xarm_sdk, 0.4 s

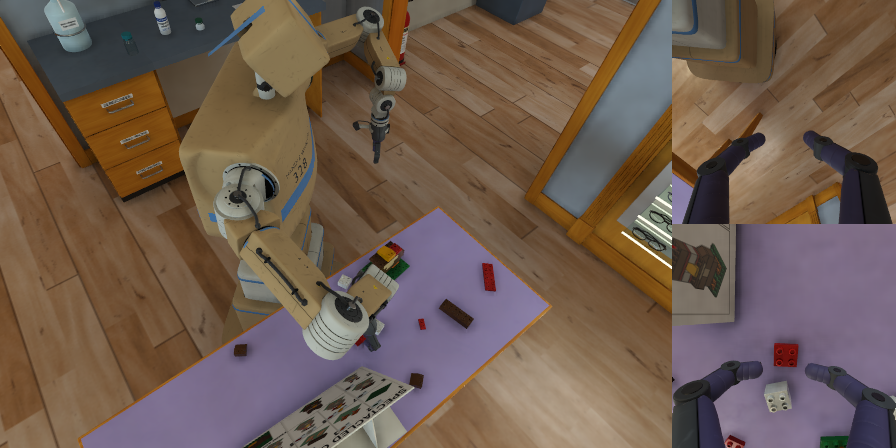R 300 -314 752, 0 0 -100, -73 68 0, 43, tips 0 -30 130, 0 29 131. L 280 343 807, 0 0 -100, -13 99 0, 43, tips 0 31 146, 0 -29 147. Base. Camera 279 -765 1861, -7 59 -80, 99 14 2
right.set_servo_cartesian([299.7, -314.0, 751.5, -179.9, -0.2, -132.8])
right.set_gripper_position(288)
right.move_thumb(0.0, -29.9, 130.1)
right.move_index(0.0, 29.5, 131.0)
left.set_servo_cartesian([279.8, 343.2, 806.9, -179.8, 0.1, -172.7])
left.set_gripper_position(292)
left.move_thumb(0.0, 30.5, 146.0)
left.move_index(0.0, -29.4, 146.7)
base.move(0.0, 0.0, 0.0)

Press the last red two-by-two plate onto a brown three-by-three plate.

right.set_servo_cartesian([299.1, -311.7, 722.9, -179.9, -0.2, -132.8])
right.set_gripper_position(289)
right.move_index(0.0, 29.3, 131.0)
left.set_servo_cartesian([279.9, 343.0, 806.9, -179.7, 0.1, -172.7])
left.set_gripper_position(296)
left.move_thumb(0.0, 31.0, 145.7)
left.move_index(0.0, -29.8, 146.7)
